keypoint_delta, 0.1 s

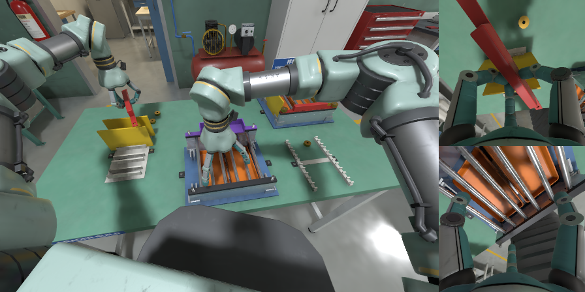R 4 407 294, 7 100 0, 48 -3 -88, 142, tips 0 -82 147, 71 41 147, -71 41 147. L -368 375 547, 0 100 -1, 88 0 48, 14, tips 0 20 133, 8 -9 129, -8 -9 129. Base. Camera 1334, 0 75 66, 100 0 0

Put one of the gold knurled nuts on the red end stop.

R526491512516499500482502502t500510500i491495500m509495500 L524492482490500491512500508t500486491i494508493m506508493 B500500500
